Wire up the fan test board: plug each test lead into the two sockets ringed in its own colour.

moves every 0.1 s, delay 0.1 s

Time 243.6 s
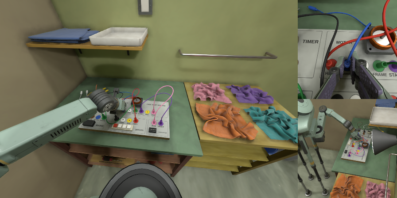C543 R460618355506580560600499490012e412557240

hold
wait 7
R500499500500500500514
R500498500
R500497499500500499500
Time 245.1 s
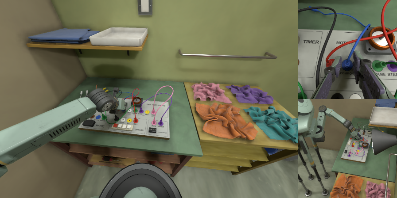C543 R460617355507580560600498490026e412556240

R500499500
R500497499
R499493494500500501500
R499487488
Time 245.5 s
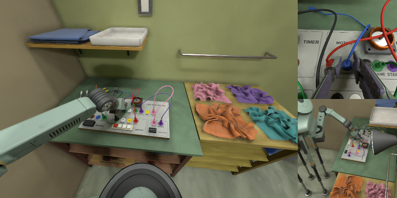C543 R460616354507580560600498491026e412556239

R499478483
R498469480501501500500
R496458480503502500500
R495452490505503499500
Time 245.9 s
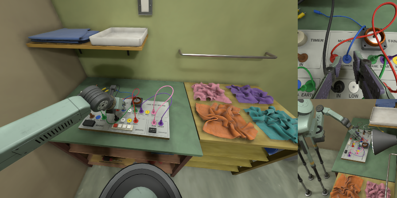C543 R460607348507580560600499490026e414553231

R494452513509506499500
R493460536511510498500
R492476553512514497500
R490490560510518497500
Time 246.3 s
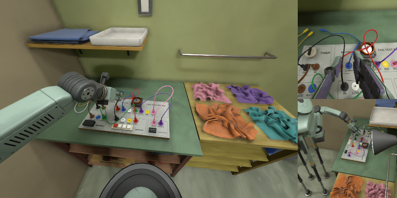C543 R457589352513572568598500482026e414556228

R487501561507520498500
R484510559504522499500
R481521555502522500500
R478530551500523501500
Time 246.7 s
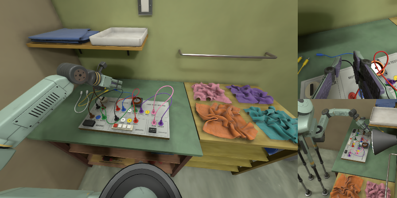C543 R452588376534565568590499455026e408571250

R478536546497524503500
R479538541494526507500
R482537536489526513500
R486533530487525518500
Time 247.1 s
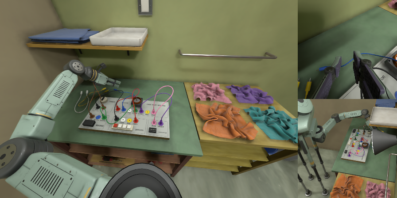C543 R443601395553569549568499427026e413582278

R489527524488526522500
R490524519490526523500
R492519516492526524500
R494516513494526524500
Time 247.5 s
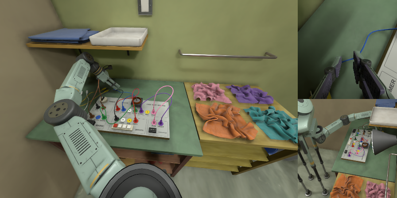C543 R437615406542590514532499405026e438572314

R495511510497528524500
R495508508499527523500
R496505506501527521500
R497503505502526518500
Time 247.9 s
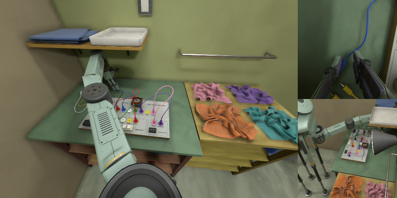C543 R436619410518598500498500400026e452570324

R497501503503522514500
R499501502503518510500
R499501501502513506500
R500500500502508504500
